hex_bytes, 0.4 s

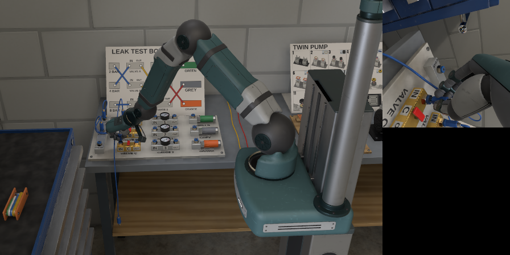R -262 920 1458, 1 83 56, -100 -3 5, 4, tips 15 36 124, 24 53 125, 6 57 126. Base. Camera 1797, 0 52 86, 100 0 0

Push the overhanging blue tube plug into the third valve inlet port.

8367F3850800800800FFF7F88137F38017FD7F28007F57F1800800800
